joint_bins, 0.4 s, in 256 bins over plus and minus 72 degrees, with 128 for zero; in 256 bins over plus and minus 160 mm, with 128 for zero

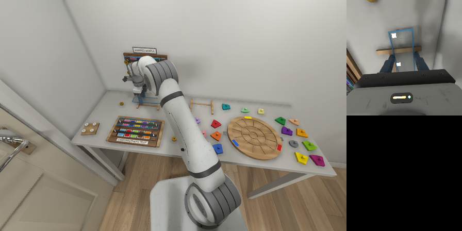R joints -21 52 65 0 62 127, 701 246 843, 1 0 -100, 96 -28 1, 56. Torso joints 415. Base. Camera 1 138 1444, 65 -10 -75, -15 -99 0

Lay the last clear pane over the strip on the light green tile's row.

128 125 126 128 133 128 107 128 128 128 128
